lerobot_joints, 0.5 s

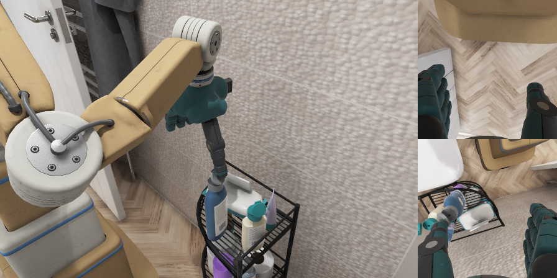R joints -6 48 119 -125 95 125, 352 -380 889, 9 15 -98, 25 95 17, 156, tips 0 -96 181, 43 93 184, 14 93 184, -14 93 184, -43 93 184. L joints -11 5 23 -3 -6 4, 41 327 400, 10 10 -99, -99 -5 -10, 156, tips 0 96 181, 43 -93 184, 14 -93 184, -14 -93 184, -43 -93 184. Torso joints 595. Camera -38 -853 1331, 54 61 -58, 73 -68 -4
{"right_j1.pos": -6.5, "right_j2.pos": 47.5, "right_j3.pos": 119.0, "right_j4.pos": -125.1, "right_j5.pos": 95.0, "right_j6.pos": 125.4, "right_grip.pos": 100, "right_thumb_x.pos": 0.0, "right_thumb_y.pos": -96.0, "right_thumb_z.pos": 180.5, "right_index_x.pos": 42.7, "right_index_y.pos": 92.9, "right_index_z.pos": 183.6, "right_middle_x.pos": 14.2, "right_middle_y.pos": 92.9, "right_middle_z.pos": 183.6, "right_ring_x.pos": -14.2, "right_ring_y.pos": 92.9, "right_ring_z.pos": 183.6, "right_little_x.pos": -42.7, "right_little_y.pos": 92.9, "right_little_z.pos": 183.6, "left_j1.pos": -11.4, "left_j2.pos": 4.8, "left_j3.pos": 23.2, "left_j4.pos": -2.6, "left_j5.pos": -6.1, "left_j6.pos": 3.8, "left_grip.pos": 100, "left_thumb_x.pos": 0.0, "left_thumb_y.pos": 95.9, "left_thumb_z.pos": 180.6, "left_index_x.pos": 42.7, "left_index_y.pos": -92.9, "left_index_z.pos": 183.7, "left_middle_x.pos": 14.2, "left_middle_y.pos": -92.9, "left_middle_z.pos": 183.7, "left_ring_x.pos": -14.2, "left_ring_y.pos": -92.9, "left_ring_z.pos": 183.7, "left_little_x.pos": -42.7, "left_little_y.pos": -92.9, "left_little_z.pos": 183.7, "t1.pos": 595.4}

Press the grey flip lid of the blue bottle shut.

{"right_j1.pos": -6.5, "right_j2.pos": 41.3, "right_j3.pos": 118.8, "right_j4.pos": -130.6, "right_j5.pos": 97.3, "right_j6.pos": 123.4, "right_grip.pos": 100, "right_thumb_x.pos": 0.0, "right_thumb_y.pos": -95.8, "right_thumb_z.pos": 180.6, "right_index_x.pos": 42.7, "right_index_y.pos": 92.8, "right_index_z.pos": 183.7, "right_middle_x.pos": 14.2, "right_middle_y.pos": 92.8, "right_middle_z.pos": 183.7, "right_ring_x.pos": -14.2, "right_ring_y.pos": 92.8, "right_ring_z.pos": 183.7, "right_little_x.pos": -42.7, "right_little_y.pos": 92.8, "right_little_z.pos": 183.7, "left_j1.pos": -11.5, "left_j2.pos": 4.8, "left_j3.pos": 23.4, "left_j4.pos": -2.8, "left_j5.pos": -6.1, "left_j6.pos": 4.0, "left_grip.pos": 100, "left_thumb_x.pos": 0.0, "left_thumb_y.pos": 95.9, "left_thumb_z.pos": 180.6, "left_index_x.pos": 42.7, "left_index_y.pos": -92.9, "left_index_z.pos": 183.7, "left_middle_x.pos": 14.2, "left_middle_y.pos": -92.9, "left_middle_z.pos": 183.7, "left_ring_x.pos": -14.2, "left_ring_y.pos": -92.9, "left_ring_z.pos": 183.7, "left_little_x.pos": -42.7, "left_little_y.pos": -92.9, "left_little_z.pos": 183.7, "t1.pos": 595.4}
